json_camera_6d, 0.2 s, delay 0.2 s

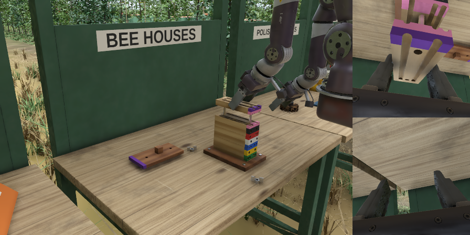R 452 -53 1319, -37 55 75, -82 19 -54, 76. L 217 -50 1035, -38 63 67, -74 23 -63, 57. Base. Camera 514, 0 -94 -34
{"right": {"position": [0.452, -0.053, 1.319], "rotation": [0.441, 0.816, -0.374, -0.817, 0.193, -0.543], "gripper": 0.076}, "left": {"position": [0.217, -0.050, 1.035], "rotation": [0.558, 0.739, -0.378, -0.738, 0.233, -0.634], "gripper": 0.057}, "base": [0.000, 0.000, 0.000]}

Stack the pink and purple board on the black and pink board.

{"right": {"position": [0.453, -0.053, 1.320], "rotation": [0.441, 0.816, -0.374, -0.817, 0.192, -0.544], "gripper": 0.076}, "left": {"position": [0.217, -0.044, 1.033], "rotation": [0.558, 0.738, -0.378, -0.738, 0.233, -0.634], "gripper": 0.047}, "base": [0.000, 0.000, 0.000]}
